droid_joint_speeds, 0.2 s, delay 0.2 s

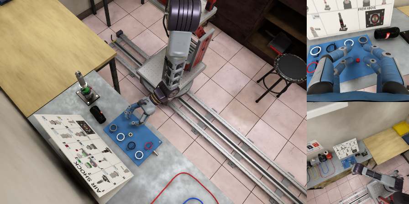R joints -43 76 100 58 -55 86, 675 284 866, 82 -19 -53, -23 -97 0, 26, tips 18 -21 147, 18 21 147, -18 20 146, -18 -20 146. Torso joints 627. Base. Camera 917 601 1907, -34 -27 -90, -70 71 6

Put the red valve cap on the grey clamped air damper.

[0.02, 0.17, -0.19, 0.02, -0.01, -0.02, 0.80, 0.000, 0.000, 0.000, 0.000, 0.000, 0.000, 0.000, 0.000, 0.000, 0.000, 0.000, 0.000, 0.000, 0.000, 0.000, 0.00]
